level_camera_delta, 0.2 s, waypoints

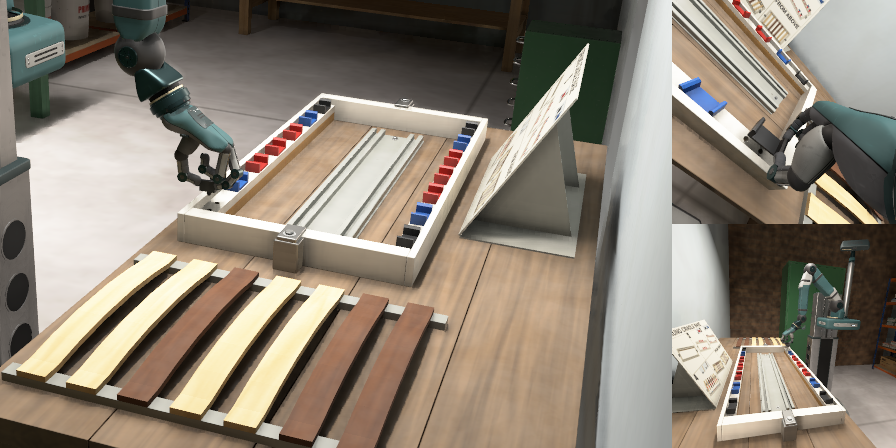R -164 574 1410, -2 100 -4, 96 1 -27, 12, tips 17 28 106, 18 64 108, 7 45 63. Base. Camera 649, 3 40 92, 100 -7 0

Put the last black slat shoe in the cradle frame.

R501500503499500501488t500504498i501492496m500500500
